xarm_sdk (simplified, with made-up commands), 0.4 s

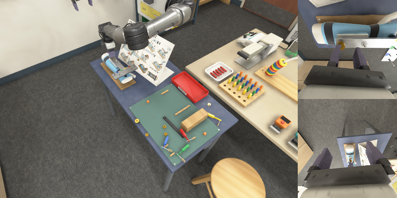R 380 -360 341, 0 0 -100, -100 -1 0, 94. L 409 -24 163, 0 -2 -100, 27 96 -2, 36. Base. Camera 817 871 927, -38 -46 -80, -77 64 -1
right.set_servo_cartesian([380.0, -360.0, 340.6, -179.9, 0.0, -89.4])
right.set_gripper_position(850)
left.set_servo_cartesian([408.8, -24.2, 163.5, -179.0, 0.5, 164.4])
left.set_gripper_position(330)
base.move(0.0, 0.0, 0.0)

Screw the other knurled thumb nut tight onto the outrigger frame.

right.set_servo_cartesian([379.8, -359.7, 340.5, -180.0, 0.0, -89.4])
left.set_servo_cartesian([425.9, 25.4, 172.4, -180.2, 2.0, 181.7])
base.move(-0.2, 0.0, 0.0)
